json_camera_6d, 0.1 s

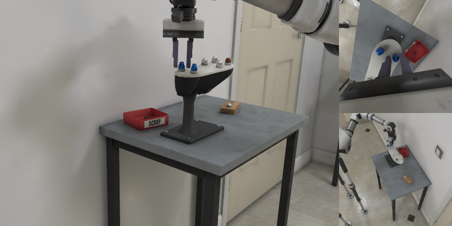R 35 -140 1106, -3 96 29, -100 -3 0, 25. Base. Camera 392, 3 -96 -28
{"arm": {"position": [0.035, -0.140, 1.106], "rotation": [-0.004, 0.288, -0.958, -1.000, -0.026, -0.003], "gripper": 0.025}, "base": [0.000, 0.000, 0.000]}

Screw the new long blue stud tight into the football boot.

{"arm": {"position": [0.035, -0.140, 1.106], "rotation": [0.461, 0.268, -0.846, -0.887, 0.114, -0.448], "gripper": 0.025}, "base": [0.000, 0.000, 0.000]}
